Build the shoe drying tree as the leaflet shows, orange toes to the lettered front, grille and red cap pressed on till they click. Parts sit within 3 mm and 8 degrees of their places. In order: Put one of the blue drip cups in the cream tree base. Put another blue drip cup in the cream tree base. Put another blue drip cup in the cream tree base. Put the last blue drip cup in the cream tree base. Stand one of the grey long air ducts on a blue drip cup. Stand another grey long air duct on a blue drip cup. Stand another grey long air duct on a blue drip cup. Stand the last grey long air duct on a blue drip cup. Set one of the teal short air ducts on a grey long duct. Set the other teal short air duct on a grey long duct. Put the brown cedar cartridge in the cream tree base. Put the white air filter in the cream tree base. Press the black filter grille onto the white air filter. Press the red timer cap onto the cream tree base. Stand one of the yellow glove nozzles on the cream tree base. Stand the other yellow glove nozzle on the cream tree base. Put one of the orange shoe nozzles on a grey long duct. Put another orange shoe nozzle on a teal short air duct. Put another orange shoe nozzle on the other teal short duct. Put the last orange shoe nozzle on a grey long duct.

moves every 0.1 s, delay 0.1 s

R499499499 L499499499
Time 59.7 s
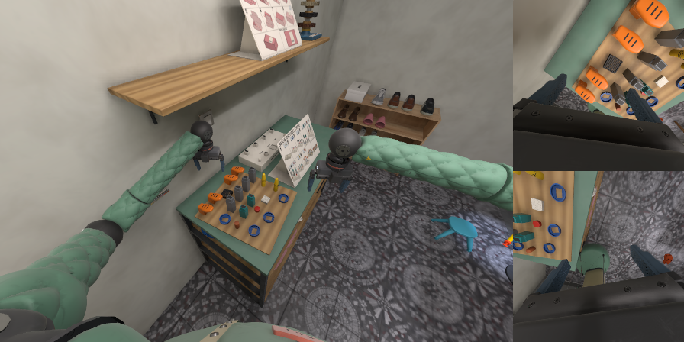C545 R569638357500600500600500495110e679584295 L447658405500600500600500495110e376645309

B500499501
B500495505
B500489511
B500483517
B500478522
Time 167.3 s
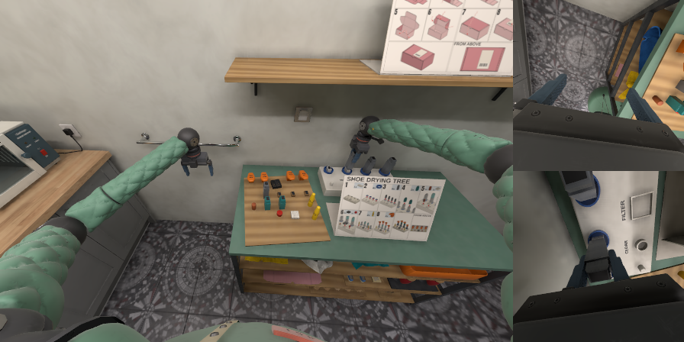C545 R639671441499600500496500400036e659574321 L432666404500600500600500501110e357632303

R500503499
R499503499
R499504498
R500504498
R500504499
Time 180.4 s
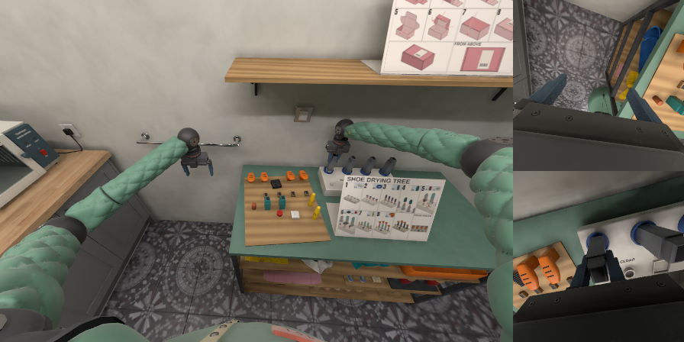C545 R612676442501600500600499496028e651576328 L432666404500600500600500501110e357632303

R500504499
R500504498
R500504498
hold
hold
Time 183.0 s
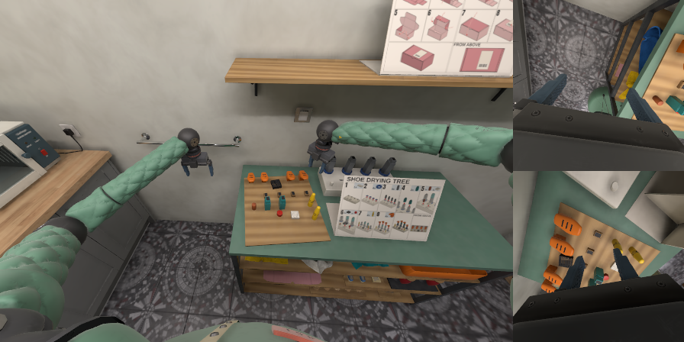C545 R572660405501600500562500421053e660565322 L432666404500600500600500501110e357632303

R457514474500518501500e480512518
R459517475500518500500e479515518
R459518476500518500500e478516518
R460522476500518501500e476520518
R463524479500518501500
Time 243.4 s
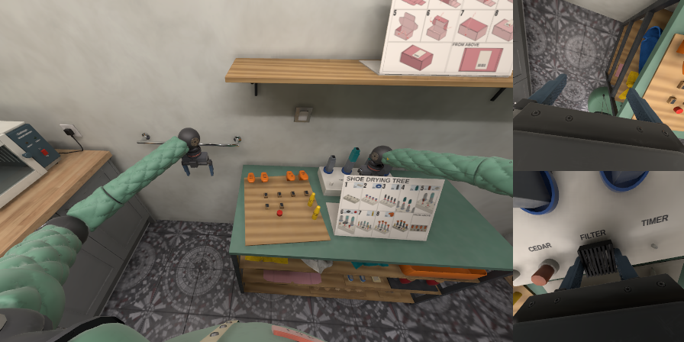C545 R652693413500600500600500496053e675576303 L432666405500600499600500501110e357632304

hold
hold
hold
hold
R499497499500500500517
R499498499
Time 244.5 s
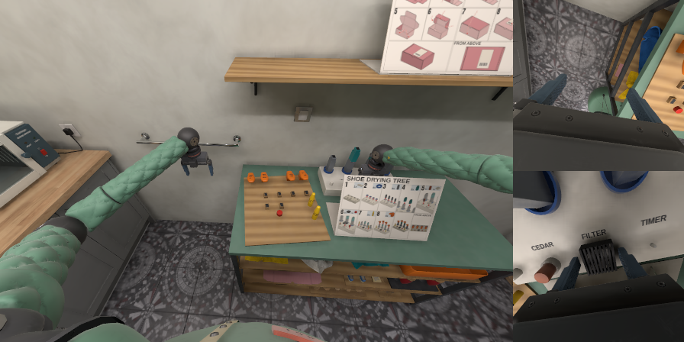C545 R651689412500600500600500496070e675574302 L431666404500600500600500501110e357632303

R477460500
R466459500
R459465499
R453471498e490491516
R451477496e488492518
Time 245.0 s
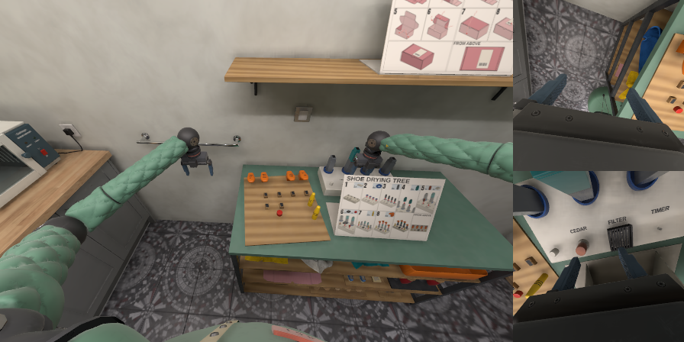C545 R633671412500600500600500496070e676566303 L431665404500600500600500501110e357632304

R449481493e487494519
R449485489
R449490485
R449494482
R450499480
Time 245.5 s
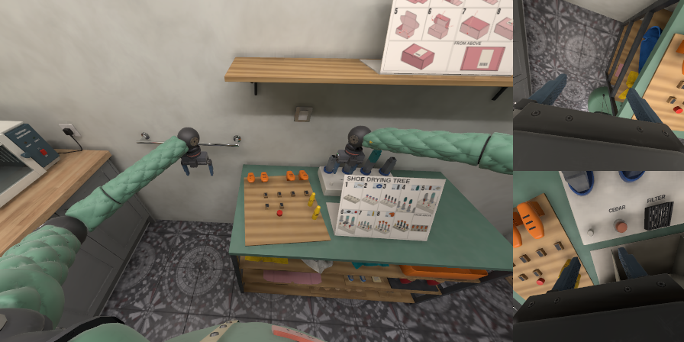C545 R607665406500600500600500496070e673563307 L432665404500600500600500501110e357632303

R451504479e484504520
R452508478
R451511477500500500476
R453514476
R455515477
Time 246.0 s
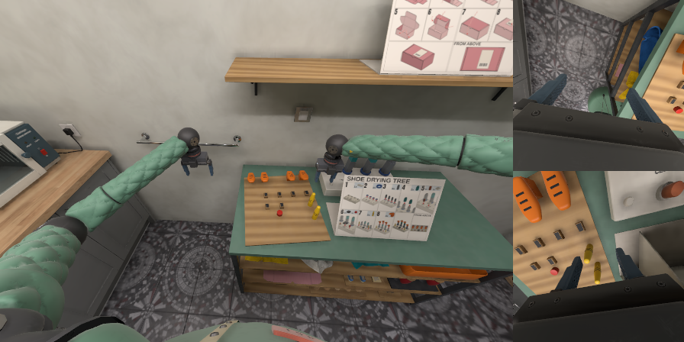C545 R581670395500600500600500496046e667566314 L432666404500600500600500501110e357632303

R455517478e479512522
R456518479e477512523
R455520479
R456522480
R457523480
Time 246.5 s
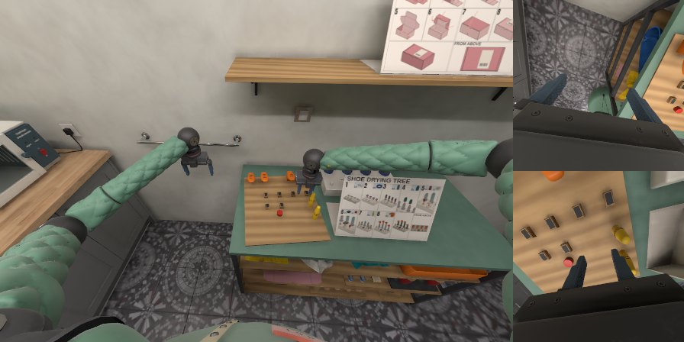C545 R558681384501600500600499496046e657572324 L432666404500600500600500501110e357632303

R457524480
R460524482
R463525484e469521520
R470524486
R478520490
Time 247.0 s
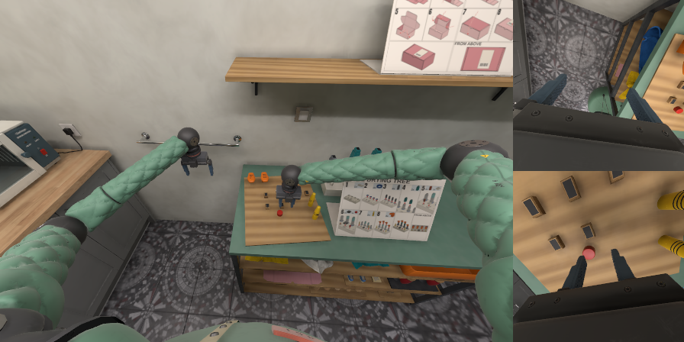C545 R537694375501600500600499496046e643582334 L432666404500600500600500501110e358631303

R487515493
R494509496
R499504498
hold
hold
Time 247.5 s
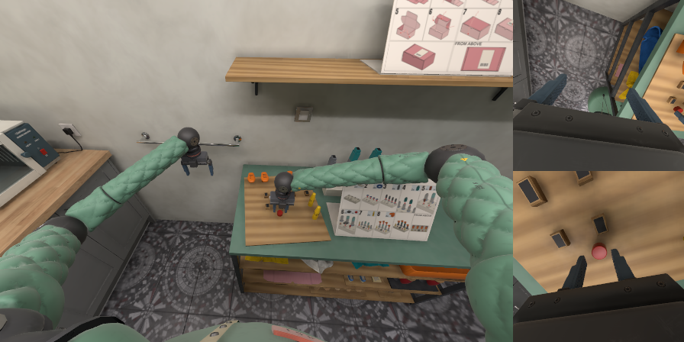C545 R533700373500600500600500496046e639586335 L432665404500600500600500501110e358632303

hold
hold
hold
R503499499
hold
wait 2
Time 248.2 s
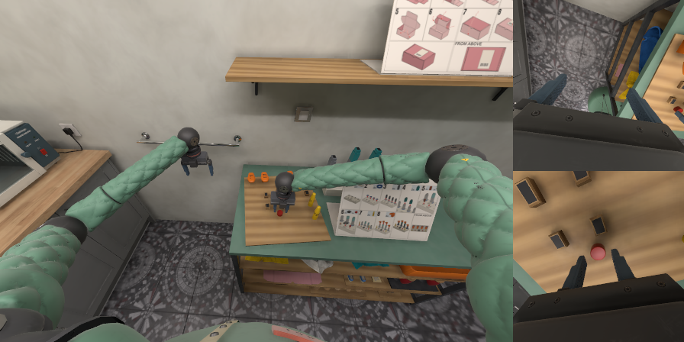C545 R534700373500600500600500496046e640586335 L432666404500600500600500501110e358632303

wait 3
R501506499
R501513499
R501515499
R501511500
R501505500
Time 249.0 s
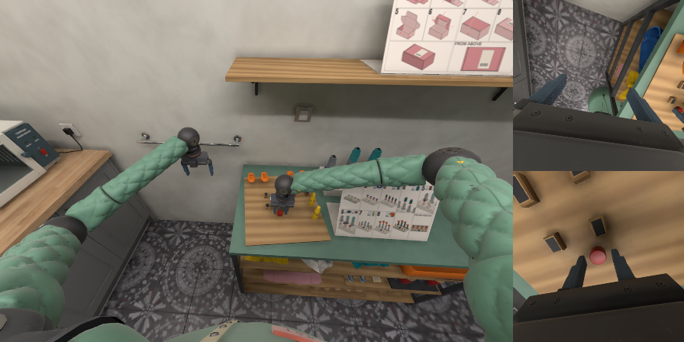C545 R534705373500600500600500496046e638590335 L432666404500600500600500501110e358632303

hold
hold
R501499498501500500472
hold
hold
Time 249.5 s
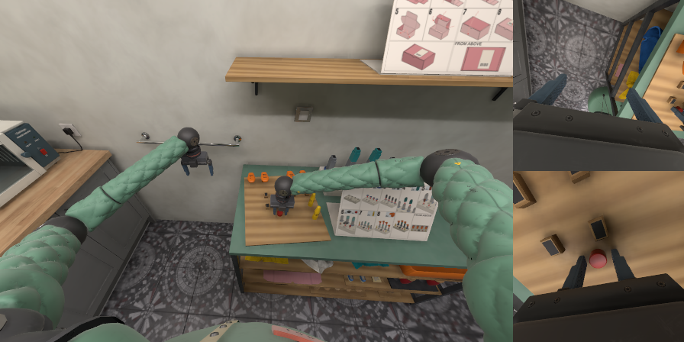C545 R534706373500600500600500496032e638590335 L432666404500600500600500501110e358632303

hold
hold
hold
R501489499
R502477500
R508463503500502500500
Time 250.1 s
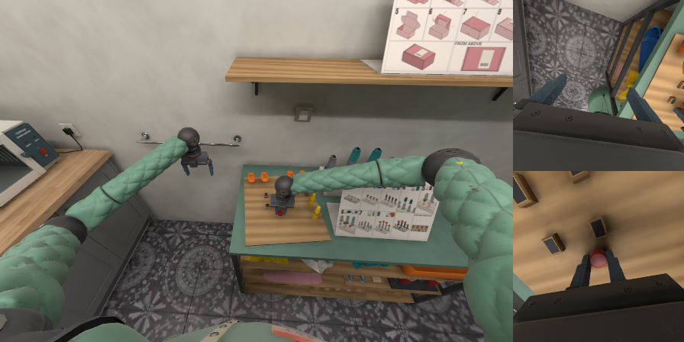C545 R534702373500600501600500496029e640588334 L432666404500600500600500501110e358632303

R516454506499504500500e515474496
R526453511500506500500e519473492
R535459516500508500500e523477487
R543468519500508500500e525483483
R546477521500508500500e523486483
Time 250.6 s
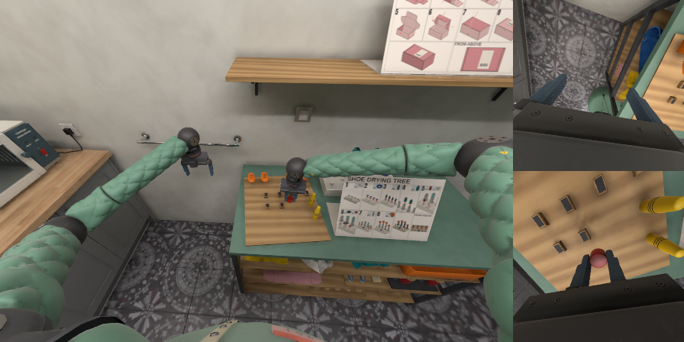C545 R549681381500600500599500485029e652574328 L432666404500600500600500501110e358632303

R549483523500508500500
R551487524500508500500
R551490524500508500500
R551493524500509500500
R551494523500508499500e509496491
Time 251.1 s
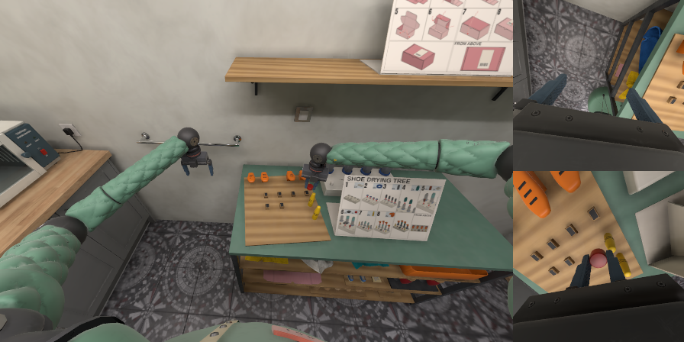C545 R575675394500600500595500470029e664570318 L432666404500600500600500501110e357632303

R551494523501508499500
R551494522501508500500
R551495521500508500500
R553496519500508500500
R553498516500508499500e503501496
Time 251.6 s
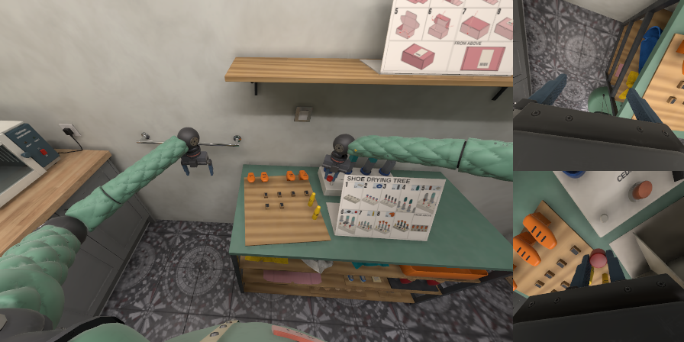C545 R602672407500600500590500456029e670568310 L432665404500600500600500501110e357631303

R555500512501508499500e504500495
R556500510501508499500
R556501506500505500500
R556502504500502500500
R555504501
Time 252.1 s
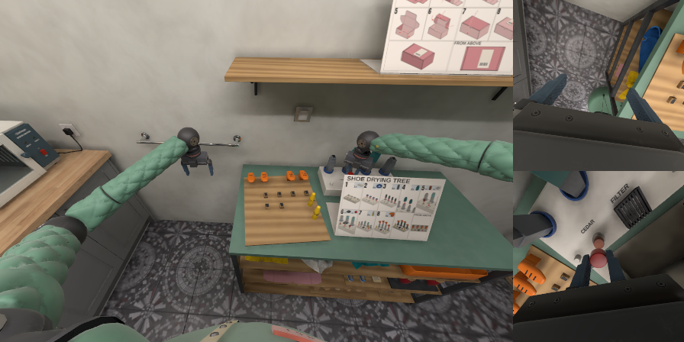C545 R632674413500600500585500447029e676568303 L432665404500600500600500501110e357632303

R555505499
R555506498e501507498
R555507497e500506499
R552510496e498508502
R550514495
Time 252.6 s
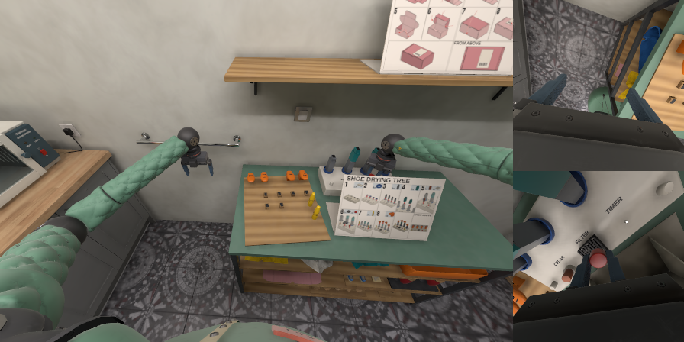C545 R662679412500600500585500447029e679570297 L431665404500600500600500501110e357632303

R539517495
R530518496
R516514497
R507509498
R500504499
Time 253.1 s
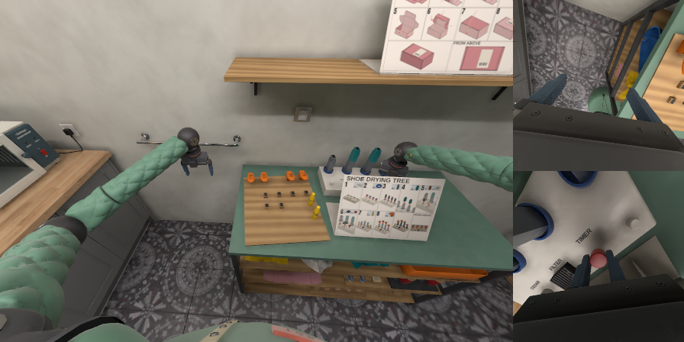C545 R676688411500600500585500447029e679575296 L431666404500600500600500501110e356632303

hold
hold
hold
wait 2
R497497499
hold
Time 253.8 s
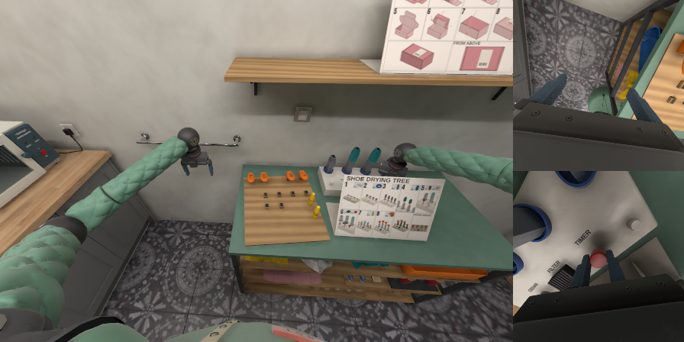C545 R675688411500600500585500447029e679576296 L431665404500600500600500501110e356632303

hold
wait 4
R499498499
R499500499
R498502499
R498503499
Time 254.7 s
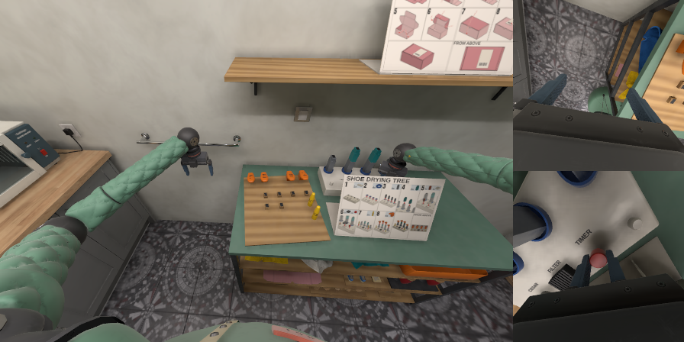C545 R675689411500600500585500447029e679576297 L431665404500600500600500501110e356632303

R499504499
R499504499
R499503499
R499503499
R499503498
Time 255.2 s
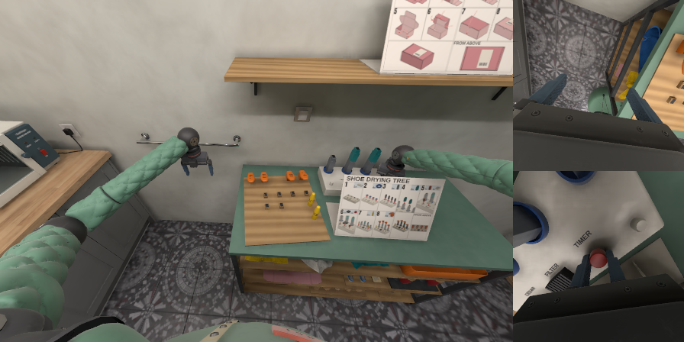C545 R675692411500600500585500447029e678578298 L431665404500600500600500501110e356632303

hold
hold
R499504499
R499507499
R499508499
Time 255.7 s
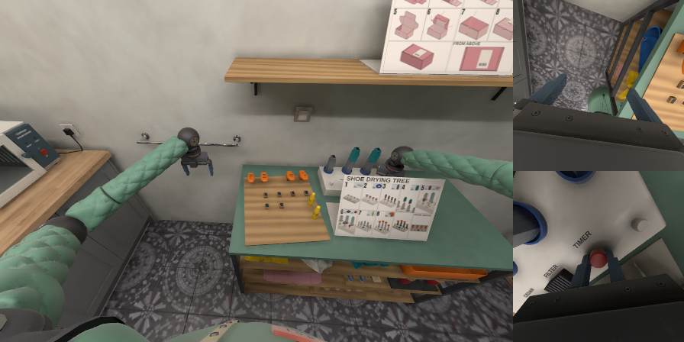C545 R675693412501600500585500447029e678578299 L432665404500600500600500501110e357632304

hold
hold
R500510498
R500511498
hold
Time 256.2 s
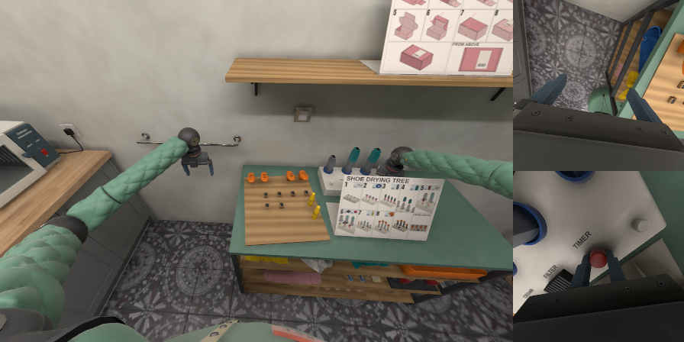C545 R676694413501600500585500447029e678579300 L432666405500600500600500501110e358632305

R499510498
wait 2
R499502498
R499496498
R499495498
hold
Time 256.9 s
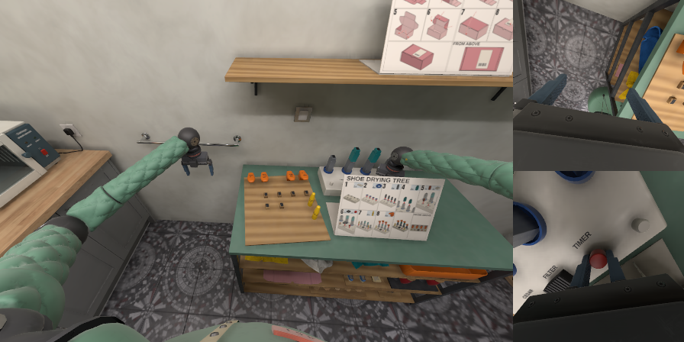C545 R675693411501600500585500447029e678578298 L431666405500600500600500501110e357632304

hold
hold
hold
hold
R498496499500500500517
R499498499
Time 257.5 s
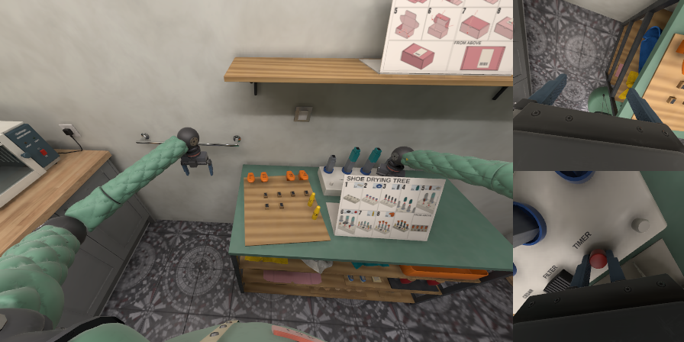C545 R675693411500600500585500447029e678578297 L431665404500600500600500501110e356631303

hold
R499498498
R496491499
R492482498
R479472496
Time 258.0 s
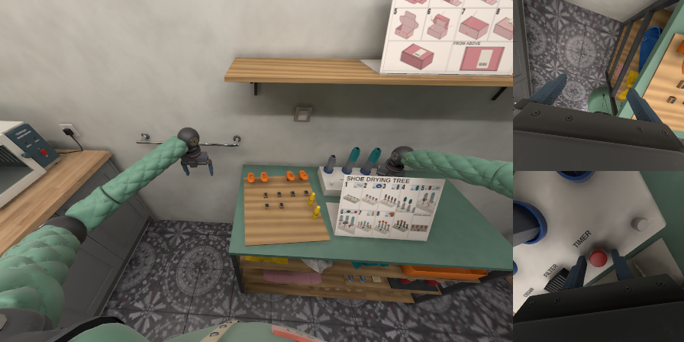C545 R674691411500600500585500447046e679577297 L431666404500600500600500501110e357632303

R467467494e501487501
R457466493e499484505
R453471492
R450476493
R450479493
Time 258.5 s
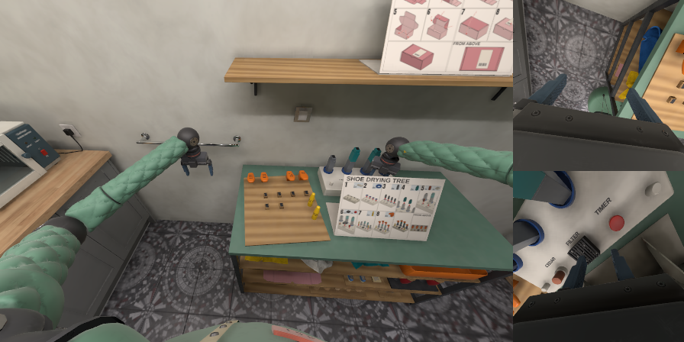C545 R655677408501600501585500447046e681569294 L431666404500600500600500501110e357632304

R449479494
R449481493
R448482493e489495519
R448482493
R448483493
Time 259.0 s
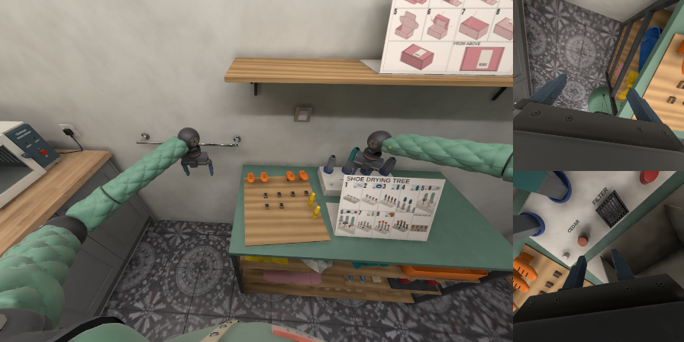C545 R628666405501600500585500447046e679564298 L431665404500600500600500501110e357632304

R447484493500500500495
R446486492
R449488490e483498524
R449490485e484499522
R451492480500500501500e486499519
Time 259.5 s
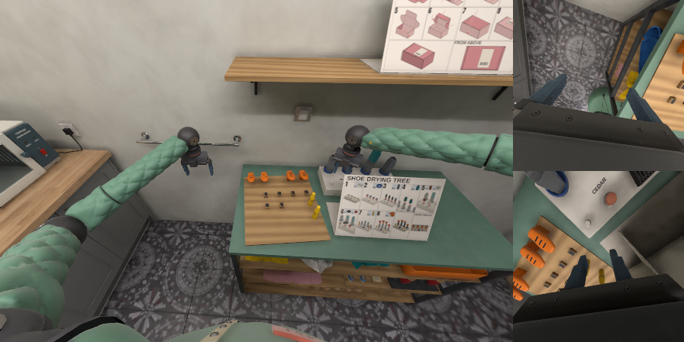C545 R600660400501600500585499447041e674562306 L432666404500600500600500501110e357632303

R455496471
R462498464
R472506457
R480514454
R487523456
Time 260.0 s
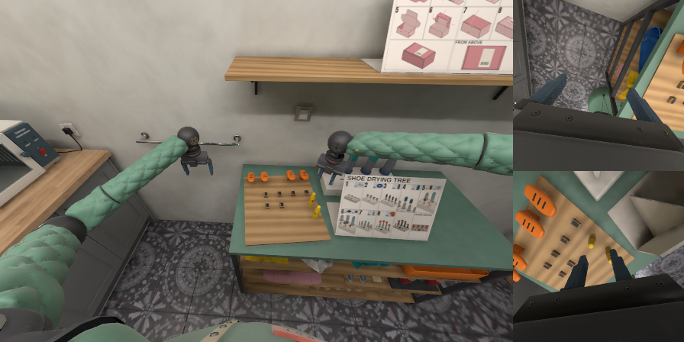C545 R581660382501600501585500447041e674563306 L432665404500600500600500501110e357631303

R492530465e499513500
R496533475
R498530486
R499521494
R499512497
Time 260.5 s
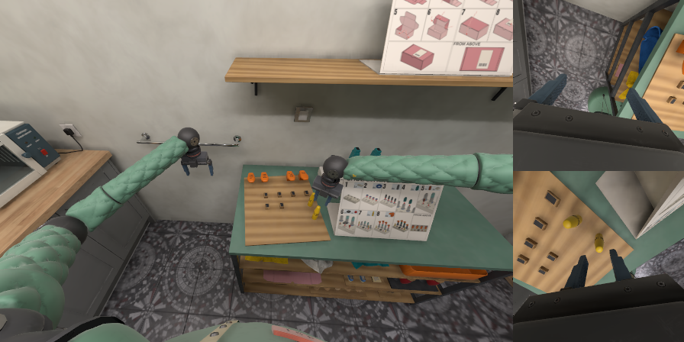C545 R577676369500600500585500447041e674571305 L432666404500600500600500501110e357632304

R500504498
hold
R500499499
hold
hold
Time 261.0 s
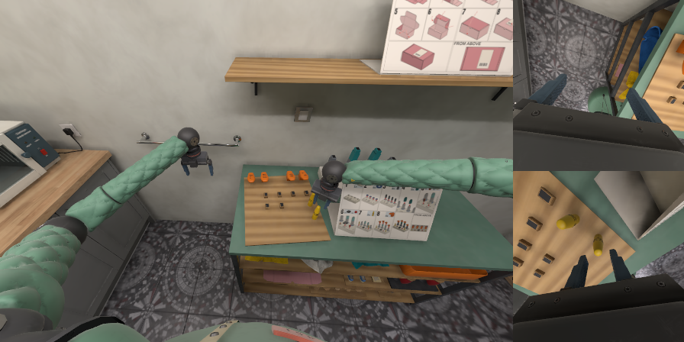C545 R577679369500600500585500447041e674571305 L432665404500600500600500501110e357632304

hold
R500499499
R501499499
hold
hold
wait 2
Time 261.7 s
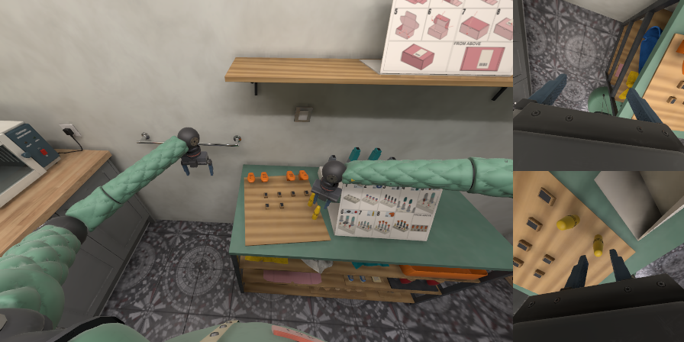C545 R578679369500600500585500447041e674571305 L432666404500600500600500501110e357632304

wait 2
R500506499
R500515499
R500523499
R500528499
R500530499
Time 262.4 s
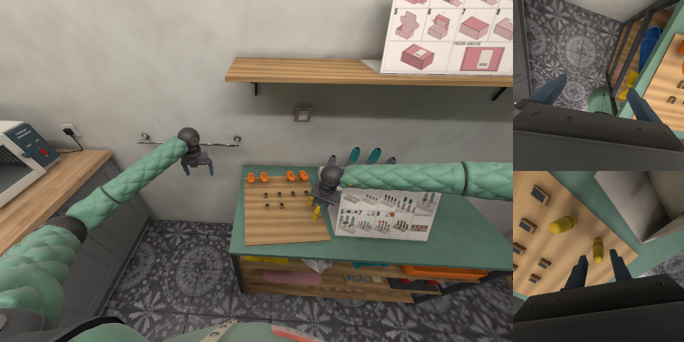C545 R577688369500600500585500447041e672576307 L432666404500600500600500501110e357632304

R500528499e489513511
R500520498e491510509
R500512499
R500505499
hold
